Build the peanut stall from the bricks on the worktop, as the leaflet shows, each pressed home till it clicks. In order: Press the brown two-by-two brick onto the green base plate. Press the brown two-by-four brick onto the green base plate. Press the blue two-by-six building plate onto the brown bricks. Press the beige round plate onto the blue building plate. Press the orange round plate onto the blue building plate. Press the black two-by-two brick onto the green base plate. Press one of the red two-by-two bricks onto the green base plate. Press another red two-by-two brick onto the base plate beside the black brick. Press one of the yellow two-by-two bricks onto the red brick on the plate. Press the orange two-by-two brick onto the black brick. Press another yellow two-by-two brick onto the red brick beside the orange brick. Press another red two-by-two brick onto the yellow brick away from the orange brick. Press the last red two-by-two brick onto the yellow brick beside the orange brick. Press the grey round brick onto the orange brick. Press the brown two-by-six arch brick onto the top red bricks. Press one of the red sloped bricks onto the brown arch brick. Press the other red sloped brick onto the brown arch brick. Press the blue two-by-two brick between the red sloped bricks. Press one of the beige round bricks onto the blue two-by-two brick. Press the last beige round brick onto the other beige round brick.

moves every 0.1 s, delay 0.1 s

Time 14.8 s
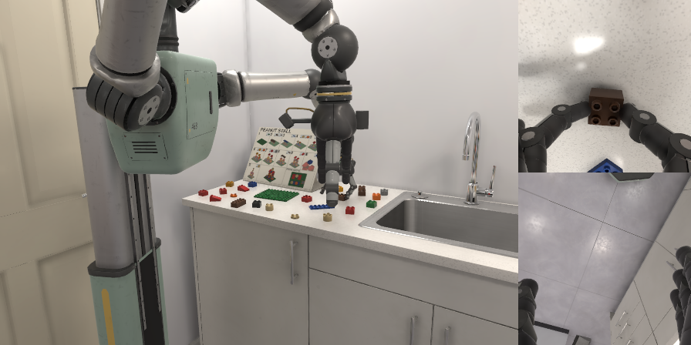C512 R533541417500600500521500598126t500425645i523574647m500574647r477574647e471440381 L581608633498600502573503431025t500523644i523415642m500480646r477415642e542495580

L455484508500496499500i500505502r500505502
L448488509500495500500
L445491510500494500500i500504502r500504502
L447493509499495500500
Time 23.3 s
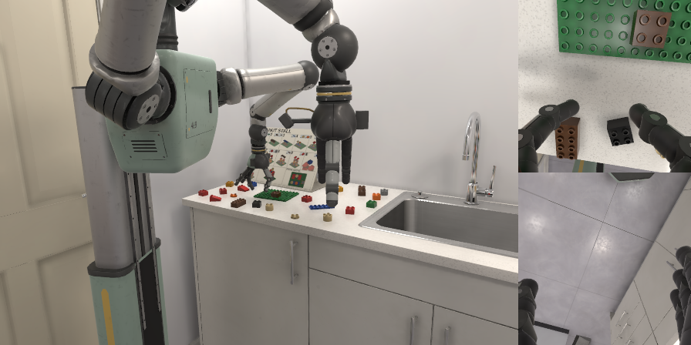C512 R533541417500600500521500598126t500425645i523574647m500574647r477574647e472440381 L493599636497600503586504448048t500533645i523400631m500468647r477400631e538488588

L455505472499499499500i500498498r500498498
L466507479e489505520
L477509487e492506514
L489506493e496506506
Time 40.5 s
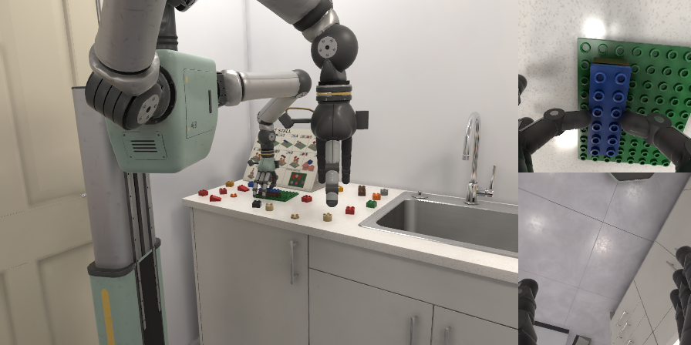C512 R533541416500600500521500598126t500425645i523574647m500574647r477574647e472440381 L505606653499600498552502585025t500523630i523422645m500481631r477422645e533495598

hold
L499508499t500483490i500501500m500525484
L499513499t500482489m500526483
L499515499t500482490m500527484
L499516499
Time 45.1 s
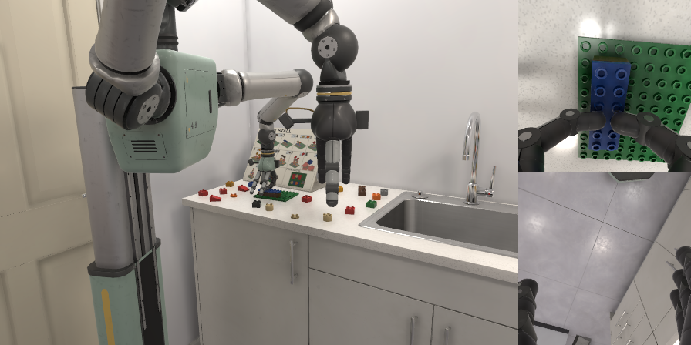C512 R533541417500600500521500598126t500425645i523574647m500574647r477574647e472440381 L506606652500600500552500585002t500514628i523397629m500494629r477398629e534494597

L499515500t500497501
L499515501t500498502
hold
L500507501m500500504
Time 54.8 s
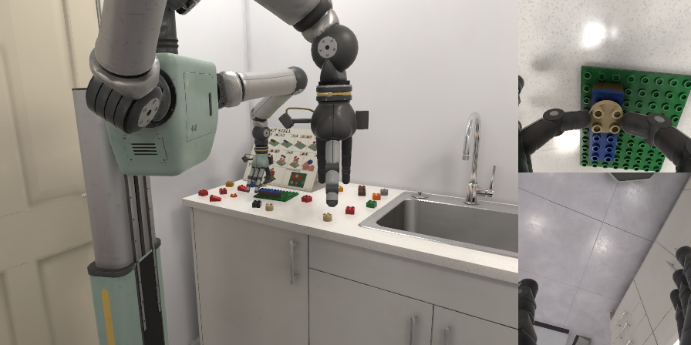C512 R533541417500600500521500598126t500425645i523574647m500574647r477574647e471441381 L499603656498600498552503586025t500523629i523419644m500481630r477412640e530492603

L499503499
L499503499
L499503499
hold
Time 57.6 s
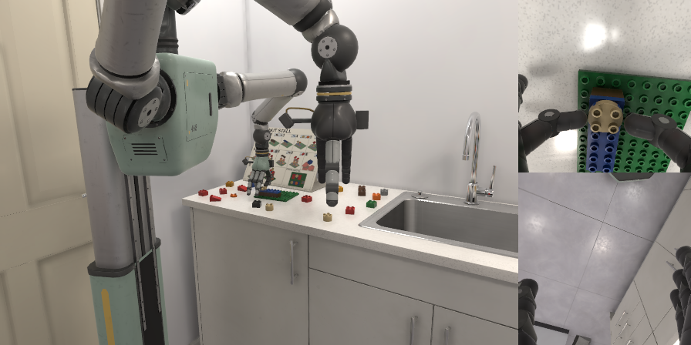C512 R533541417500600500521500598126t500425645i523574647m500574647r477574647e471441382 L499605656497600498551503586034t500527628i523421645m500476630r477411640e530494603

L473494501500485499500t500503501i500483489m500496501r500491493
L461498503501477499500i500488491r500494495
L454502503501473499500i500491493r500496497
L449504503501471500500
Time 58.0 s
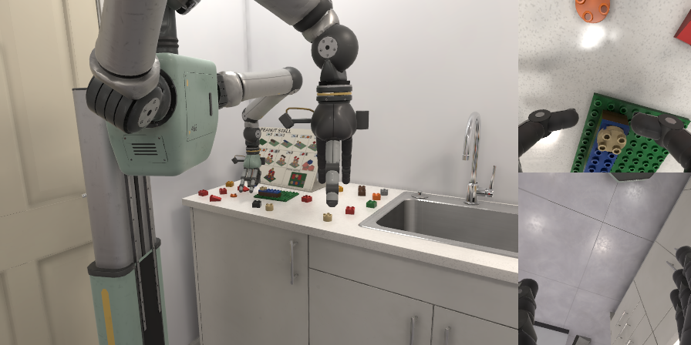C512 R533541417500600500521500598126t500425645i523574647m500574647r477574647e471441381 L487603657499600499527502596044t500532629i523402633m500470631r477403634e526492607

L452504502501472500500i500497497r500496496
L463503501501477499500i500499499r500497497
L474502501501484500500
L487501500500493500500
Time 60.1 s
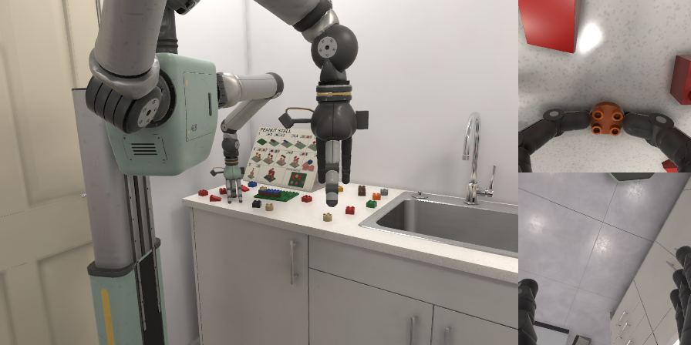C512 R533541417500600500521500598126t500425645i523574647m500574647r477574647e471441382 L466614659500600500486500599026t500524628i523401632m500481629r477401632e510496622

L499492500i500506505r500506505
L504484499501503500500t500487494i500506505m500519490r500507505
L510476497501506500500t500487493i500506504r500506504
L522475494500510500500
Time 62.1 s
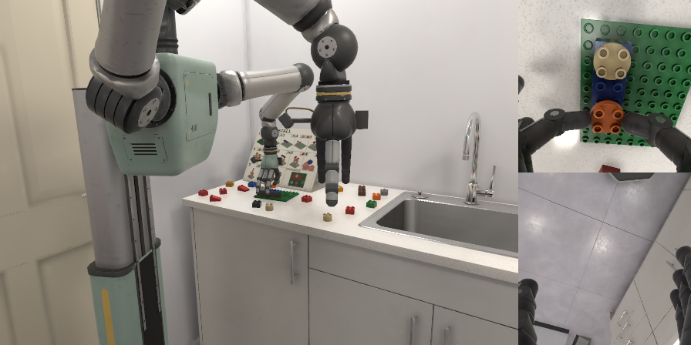C512 R533541417500600500521500598126t500425645i523574647m500574647r477574647e471441381 L509602650501600499551501586025t500524629i523420644m500481630r477423645e535489595

L499503499500500502500
L499505499500499504500
L499504499
L499503500
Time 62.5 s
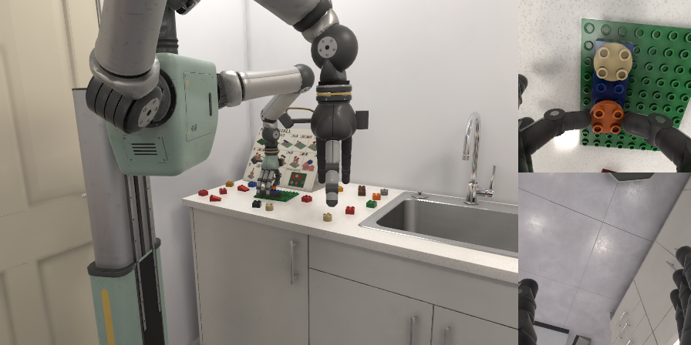C512 R533541417500600500521500598126t500425645i523574647m500574647r477574647e471441381 L509604650498600499551502586025t500524629i523422645m500481630r477423645e535491594

L499503500
L499503499
L499502499
hold
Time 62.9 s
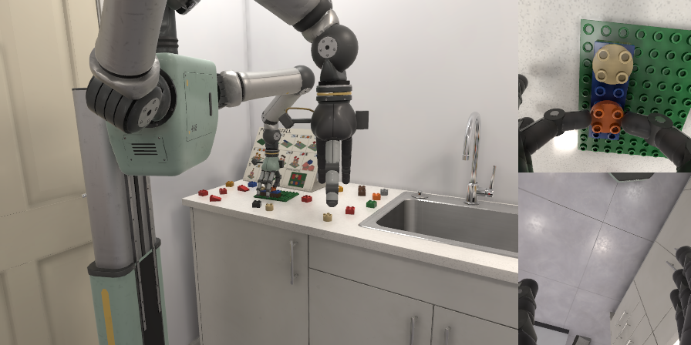C512 R533541417500600500521500598126t500425645i523574647m500574647r477574647e471441381 L509605650497600499551502586025t500524629i523422645m500481630r477423645e535492594

hold
L499506499
L499509499
L499510499
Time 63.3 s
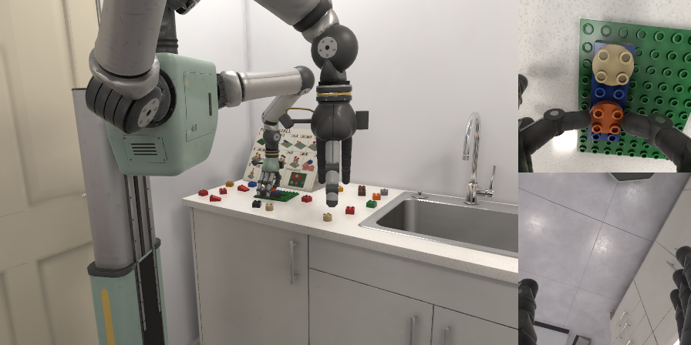C512 R533541416500600500521500598126t500425645i523574647m500574647r477574647e471441381 L509606650497600499550502586025t500524628i523422645m500481630r477423645e535492594

L499511499
hold
L499508499
L499504498
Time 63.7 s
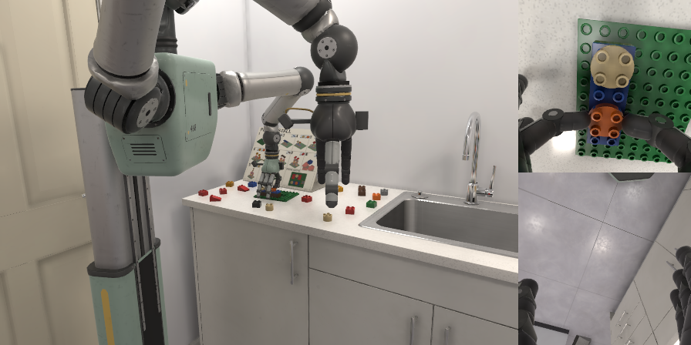C512 R533541416500600500521500598126t500425645i523574647m500574647r477574647e471441381 L509607650497600500551502586025t500524627i523422645m500481629r477423645e535493595

L499500498
hold
L498500499
hold
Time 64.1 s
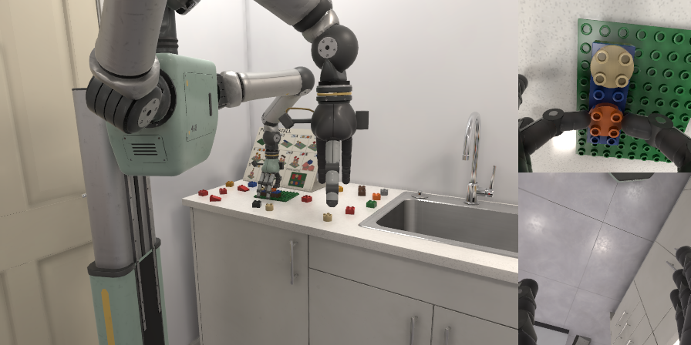C512 R533541417500600500521500598126t500425645i523574647m500574647r477574647e471441382 L509607650497600499551502586025t500523627i523422645m500481630r477423645e535493594

hold
L499500499t500494498m500511496
L499499499t500500499m500501500
Lt500501500m500499500
hold
L498499499t500501500
L498498499t500502500m500499500
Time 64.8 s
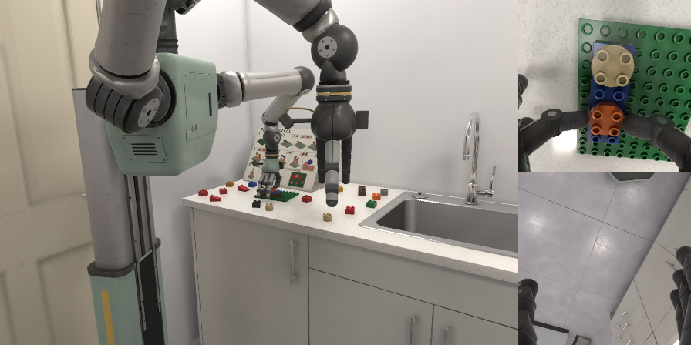C512 R533541417500600500521500598126t500425645i523574647m500574647r477574647e471441381 L509607650497600499551502586028t500525627i523422645m500479630r477423645e535492594

L499494499t500506501i500498499m500495500r500498499
L499489500t500510501i500487493m500489500r500488494
L499489499t500508502i500484491r500486492
L499493499t500504501i500485490r500483490
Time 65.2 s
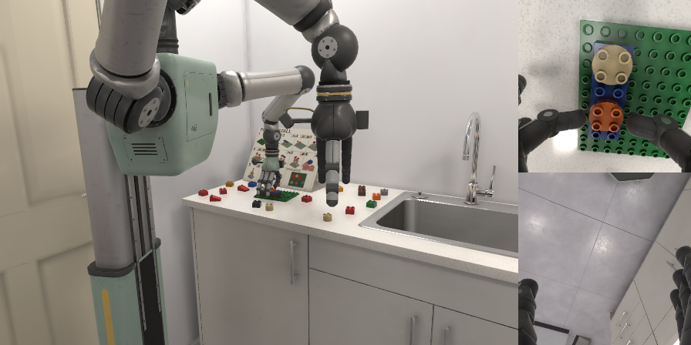C512 R533541417500600500521500598126t500425645i523574647m500574647r477574647e471441381 L509605650497600499551503586037t500529628i523419644m500475630r477419644e536491594

L499496499i500488491m500498501r500485490
Li500491493r500489492
Li500493495
Lr500498498
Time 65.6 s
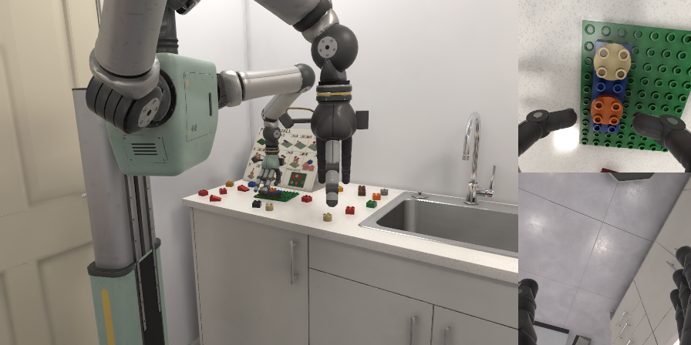C512 R533541417500600500521500598126t500425645i523574647m500574647r477574647e471441381 L509603650497600499551503586047t500533629i523401632m500468631r477400631e536490593

hold
Lt500504506m500495505r500498498
Lt500516514m500482513
Lt500529516m500467515
Lt500535511m500465510
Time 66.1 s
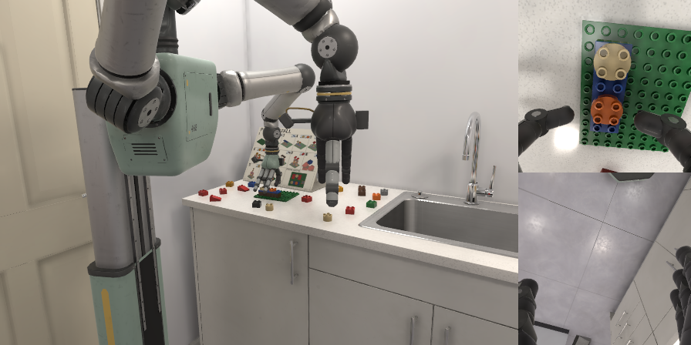C512 R533541417500600500521500598126t500425645i523574647m500574647r477574647e471441381 L509603650497600499551503586059t500538635i523398629m500462637r477400631e536490593

Lt500525504m500477503
Lt500516499m500490500
hold
hold
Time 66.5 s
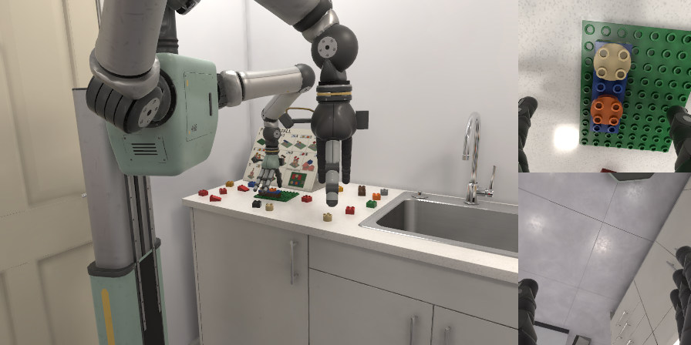C512 R533541417500600500521500598126t500425645i523574647m500574647r477574647e471441381 L509603650497600499551503586126t500572646i523398630m500427647r477399631e536490593

L498495499t500499500m500502500r500498498
L498491498500499500500t500494500m500505500
L497488496500498500500t500491500m500508500
L495487493500498500500t500490500m500510500
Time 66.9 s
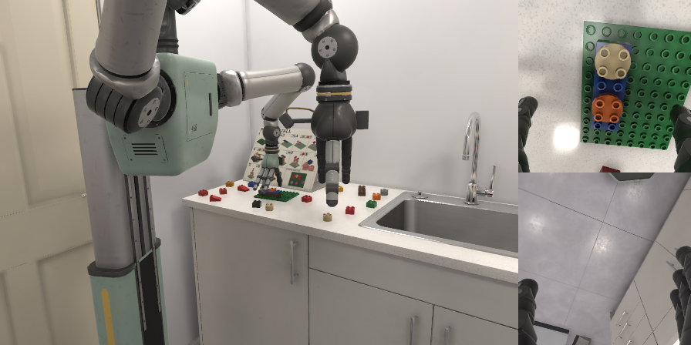C512 R533541417500600500521500598126t500425645i523574647m500574647r477574647e471441381 L509601650497600499550503586126t500573645i523398630m500429647r477400631e536489593

L494488490500497500500t500490499m500510499
L492490488500496500500t500492499m500510499
L491493487499496500500t500494500m500510500
L492494487499496499500t500494500m500510500
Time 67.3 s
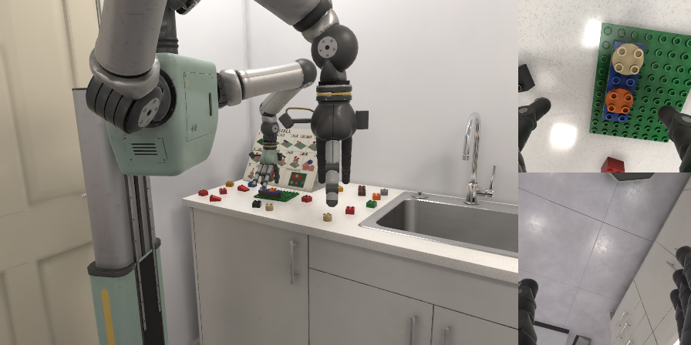C512 R533541417500600500521500598126t500425645i523574647m500574647r477574647e471441381 L507596646497600499546503589101t500561645i523398630m500442647r477400631e537486590

L492495487500496499500t500494500m500511500
L491497487500496500500t500492500m500511500
L491498486500496500500t500492500m500512500
L491498486500496500500t500492500m500512500
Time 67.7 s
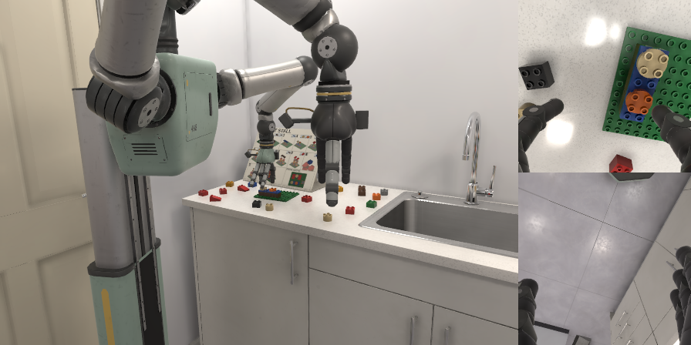C512 R533541417500600500521500598126t500425645i523574647m500574647r477574647e471441382 L504595641498600498541503591083t500555645i523398630m500454647r477400631e538484588

L491498486500495500500t500492500m500510500
L491499486499495500500t500491500m500505500
L491500486499496500500t500491500m500503500
L491500486500496499500t500491500m500502500
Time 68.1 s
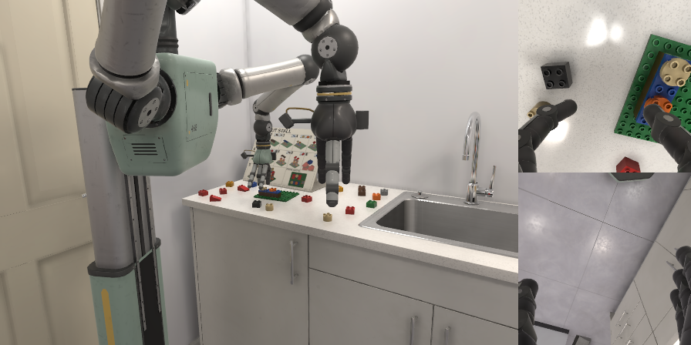C512 R533541417500600500521500598126t500425645i523574647m500574647r477574647e471441382 L500595635498600498534503594062t500546645i523398630m500466647r477400631e538483586

L491501486500496499500t500491500
L492501486500495500500t500498499m500506499r500498498
L491502486500495500500t500491498i500502502m500516496r500501500
L491503487500496500500t500498500i500500499m500499500r500498498
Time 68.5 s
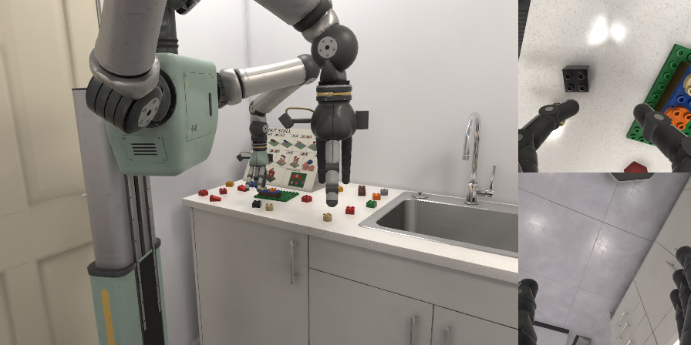C512 R533541417500600500521500598126t500425645i523574647m500574647r477574647e471441382 L497595629499600497528503596051t500537645i523398630m500469647r477400631e539483585

L492505488500497500500t500497500
L493507488500496500500i500498498
L493509490499497500500i500498498r500497498
L495510492499498499500
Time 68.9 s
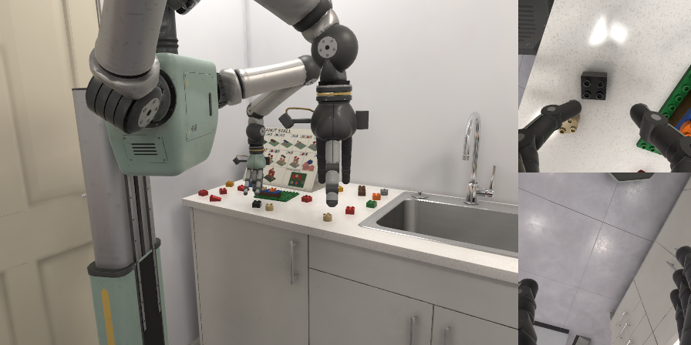C512 R533541417500600500521500598126t500425645i523574647m500574647r477574647e471441382 L494598624499600498522503597047t500534645i523401632m500469646r477401633e539484584

L497509495r500496497
L498507498500499500500
L498503499i500497498
hold
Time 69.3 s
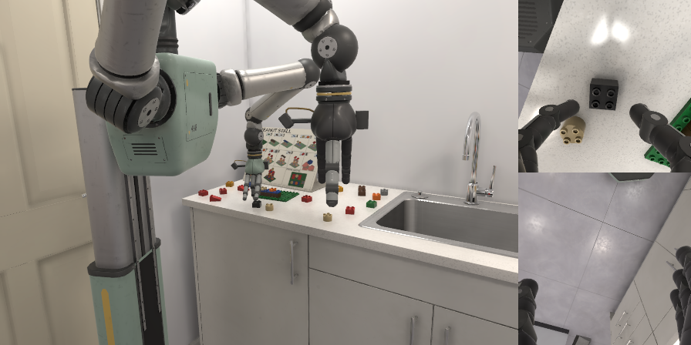C512 R533541417500600500521500598126t500425645i523574647m500574647r477574647e471441381 L493602622500600497520503598048t500534645i523402633m500468647r477398630e539487586

Li500496496
L499499500
L499501500t500499500i500498498m500502500
L499507498t500495500m500505500
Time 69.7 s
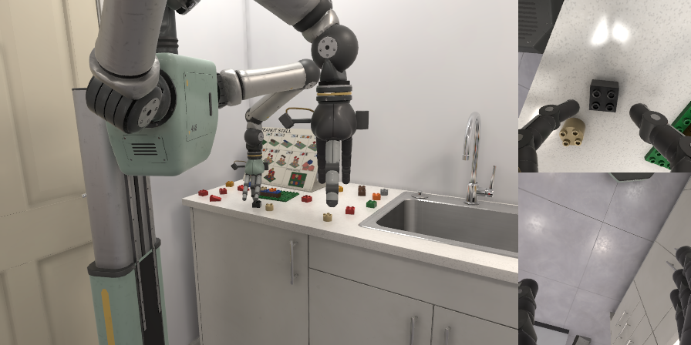C512 R533541417500600500521500598126t500425645i523574647m500574647r477574647e471441381 L493602621499600497520503598048t500534645i523398630m500468647r477399630e539487586

L499512497
L499513498t500495500m500505500
L499511498t500495500m500505500
L499506499t500495500m500505500
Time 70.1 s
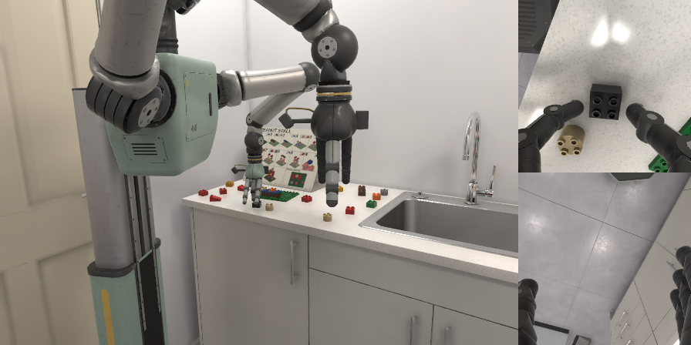C512 R533541417500600500521500598126t500425645i523574647m500574647r477574647e471441381 L493607621500600497520503598039t500530645i523397629m500473647r477399630e539490587

L499502500t500495500m500505500
Lt500495500m500505500
Lt500495500m500505500
Lt500495499i500501501m500508498r500499499
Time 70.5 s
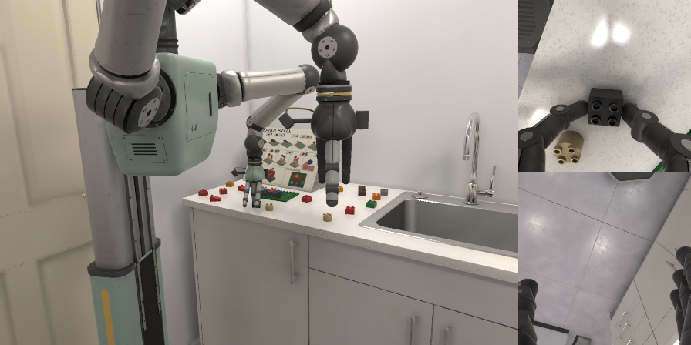C512 R533541417500600500521500598126t500425645i523574647m500574647r477574647e471441381 L493609621499600497520503598029t500524645i523397629m500478647r477399630e539491587

Lt500485495i500505504m500524490r500502501
L500498500500501500500t500475489i500506505m500537480r500505504
L507489505500503500500t500473487i500506505m500539478r500507505
L515479512500505500500t500472487i500506505m500539478r500505504
L526477519500508500500i500506505r500503502
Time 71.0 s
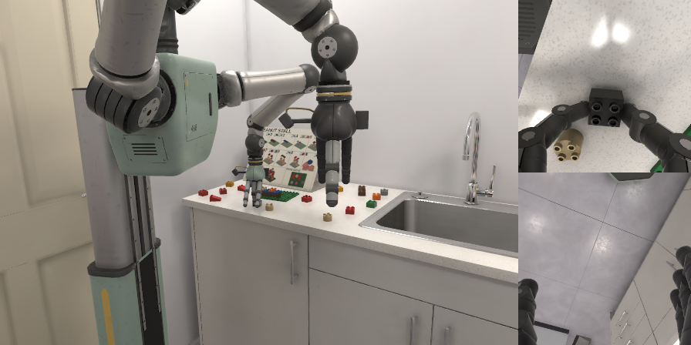C512 R533541417500600500521500598126t500425645i523574647m500574647r477574647e471441381 L494607622499600497522503598025t500523644i523403633m500480646r477407637e539490586

L534480526500510500500i500507505m500540478r500501501
L539483530500512499500i500507504
L539487531500513499500i500507504r500502501
L540493532500512499500i500507504r500501501
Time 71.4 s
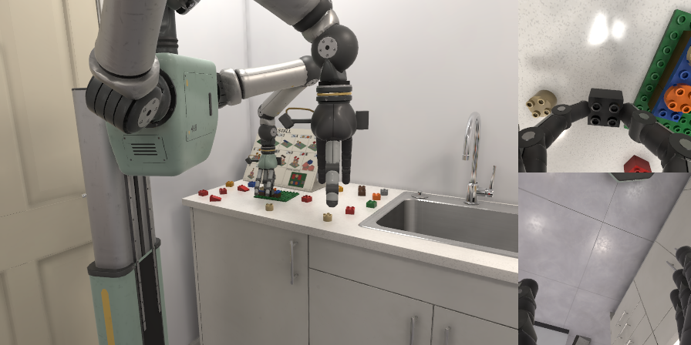C512 R533541416500600500521500598126t500425645i523574647m500574647r477574647e471441382 L508598632499600497536504593025t500522644i523411639m500480646r477410639e540484583

L538500530500511500500i500507504r500502501
L526509520500508500500i500506503r500502501
L514515510501505499500
L504512503i500503501r500503502
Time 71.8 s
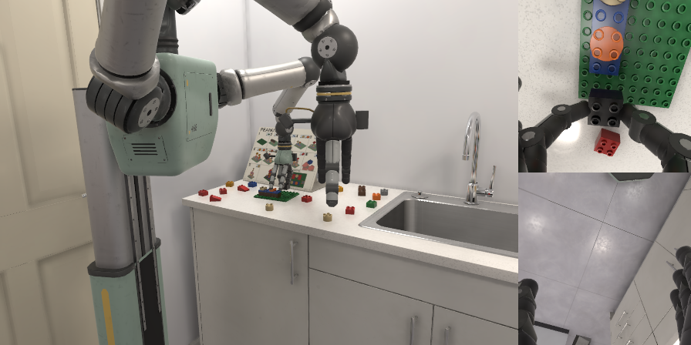C512 R533541417500600500521500598126t500425645i523574647m500574647r477574647e471441381 L524598644498600496550504586025t500522644i523419644m500480646r477413641e539486586

L500505500
hold
Li500501500r500500499
hold
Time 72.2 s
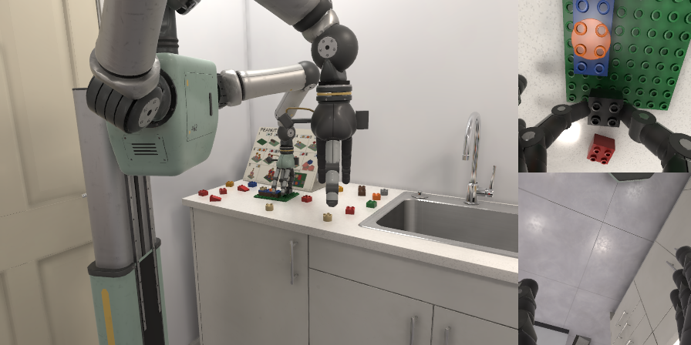C512 R533541417500600500521500598126t500425645i523574647m500574647r477574647e471441381 L525602645499600497552503586025t500522644i523422645m500480646r477415643e539488587

Lr500501500
L499500499r500505502
L499505499
L499510498501499501500r500505502
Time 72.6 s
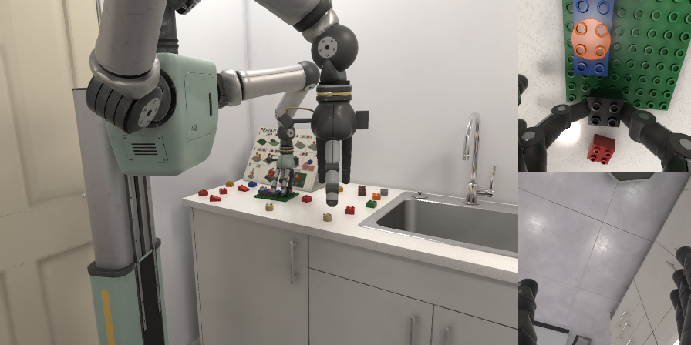C512 R533541417500600500521500598126t500425645i523574647m500574647r477574647e471441381 L525602645499600497552503586025t500522644i523423645m500480646r477417643e539488587

L499509499
L499505499
L499502499
L498502499
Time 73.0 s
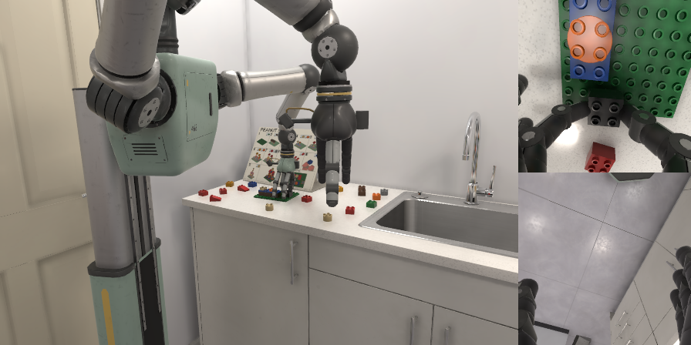C512 R533541417500600500521500598126t500425645i523574647m500574647r477574647e471441381 L525606645498600498551503586025t500522644i523423645m500480646r477421644e539491587

L498504499
L499507500499500500500
L499509499
L499509499
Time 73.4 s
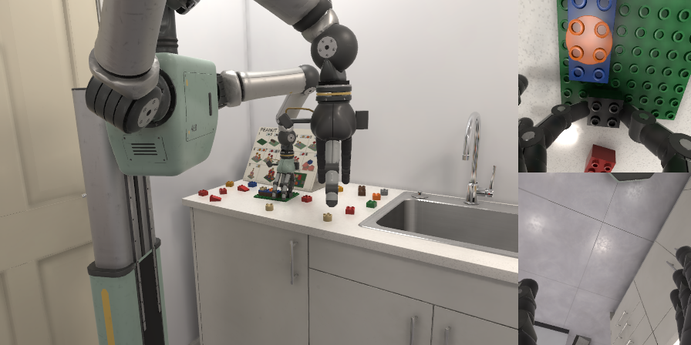C512 R533541416500600500521500598126t500425645i523574647m500574647r477574647e471441381 L525607645498600498551503586025t500522644i523423645m500480646r477422644e539492588

hold
L499507499
L499504499
L498502499
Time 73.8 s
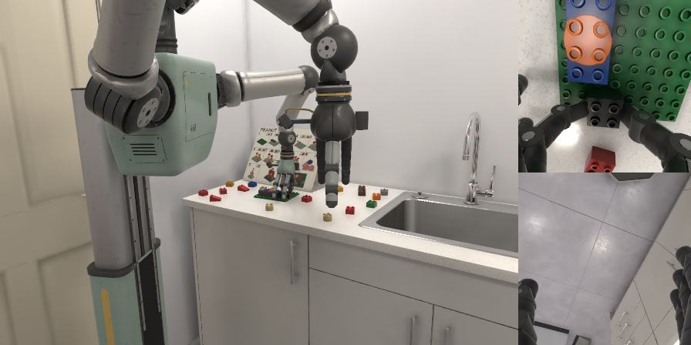C512 R533541416500600500521500598126t500425645i523574647m500574647r477574647e471441381 L525608645498600498551503586024t500522644i523423645m500480646r477422644e539492588

L498501499500500500500
hold
hold
Lt500480492m500532485
